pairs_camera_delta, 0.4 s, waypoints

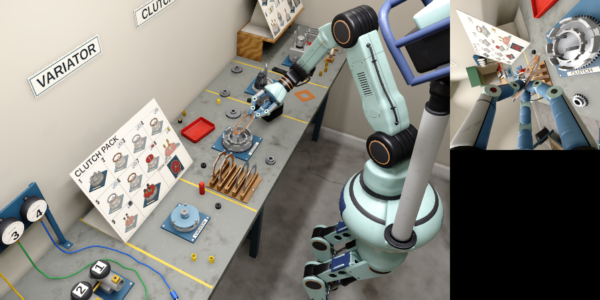R 108 -137 1453, -74 68 3, 64 69 33, 0, tips 0 -10 146, 6 5 146, -6 5 146. Base. Camera 1111, 0 -71 -71

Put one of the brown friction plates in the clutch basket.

position x=-10 y=+9 z=+66 rotation rx=+18.7 ry=-18.4 rz=+18.2 grip=-1 thumb thumb_x=+0 thumb_y=+11 thumb_z=-6 index index_x=-11 index_y=-8 index_z=-8 middle middle_x=+12 middle_y=-8 middle_z=-9
